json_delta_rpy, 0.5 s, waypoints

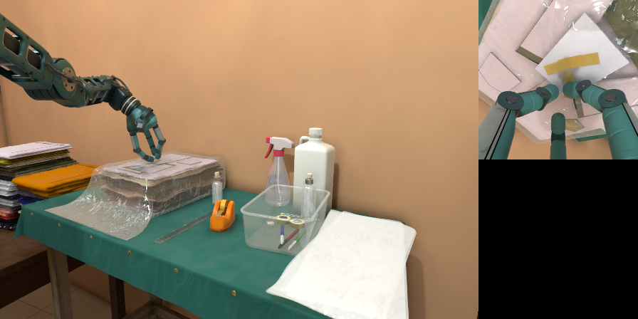R 680 181 137, 32 -9 -94, -28 94 -19, 24, tips 0 -8 153, 13 8 153, -32 19 153. Camera -76 -643 351, 81 54 -21, 55 -83 0

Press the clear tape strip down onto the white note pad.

{"arm": {"position": {"x": -0.3, "y": -1.0, "z": -7.2}, "grip": 0.17, "thumb": {"thumb_x": 0.0, "thumb_y": 0.5, "thumb_z": 0.1}, "index": {"index_x": 1.2, "index_y": 0.9, "index_z": 0.8}, "middle": {"middle_x": 0.3, "middle_y": -0.3, "middle_z": -0.1}}}
